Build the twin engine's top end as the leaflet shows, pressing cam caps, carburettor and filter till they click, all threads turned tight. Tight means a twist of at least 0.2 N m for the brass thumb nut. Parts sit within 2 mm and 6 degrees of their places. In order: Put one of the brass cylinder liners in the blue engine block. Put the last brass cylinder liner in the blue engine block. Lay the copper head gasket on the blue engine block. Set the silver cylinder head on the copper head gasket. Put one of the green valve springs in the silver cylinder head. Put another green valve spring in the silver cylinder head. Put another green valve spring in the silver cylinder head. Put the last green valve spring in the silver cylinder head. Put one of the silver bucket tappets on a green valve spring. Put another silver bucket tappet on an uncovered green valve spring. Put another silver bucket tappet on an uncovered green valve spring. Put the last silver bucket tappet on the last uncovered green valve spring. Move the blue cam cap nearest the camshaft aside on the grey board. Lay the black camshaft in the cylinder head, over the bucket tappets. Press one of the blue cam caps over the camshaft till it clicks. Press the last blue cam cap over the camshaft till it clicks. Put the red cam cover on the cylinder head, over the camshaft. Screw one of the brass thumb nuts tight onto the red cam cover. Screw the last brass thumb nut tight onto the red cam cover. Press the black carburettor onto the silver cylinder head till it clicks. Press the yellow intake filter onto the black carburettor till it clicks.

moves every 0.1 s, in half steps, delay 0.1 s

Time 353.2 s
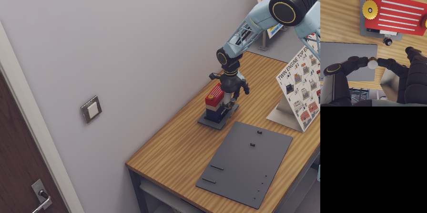C540 R539815621503600503553496584019t500475657i530595676m500518659r470595676e580663552

R483488548
R491492528
R496496514
R497498506
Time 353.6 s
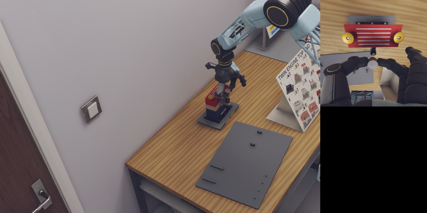C540 R535813632503600504561495579019t500475657i530595676m500518659r470595676e578667556

hold
R500500500
hold
hold
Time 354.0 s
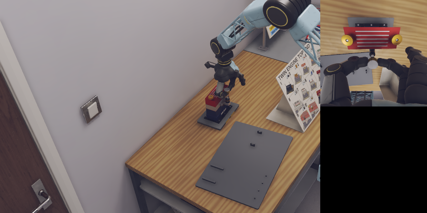C540 R535812633503600504561495579019t500475657i530595676m500518659r470595676e578667556

hold
R500502500
R500506500
R500508500
R500510500
